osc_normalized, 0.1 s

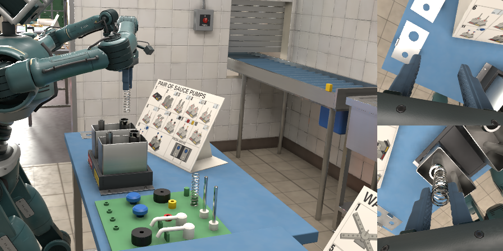R 396 76 307, 0 0 -100, -36 -93 0, 23. L 369 410 317, 15 6 -99, 42 -91 1, 53. Base. Camera 318 -1485 623, 18 94 -28, 98 -18 4

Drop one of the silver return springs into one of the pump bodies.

[-0.010, 0.016, -0.039, 0.000, 0.000, 0.000, 0.78, 0.000, 0.000, 0.000, 0.000, 0.000, 0.000, 0.04, 0.000, 0.000, 0.000]
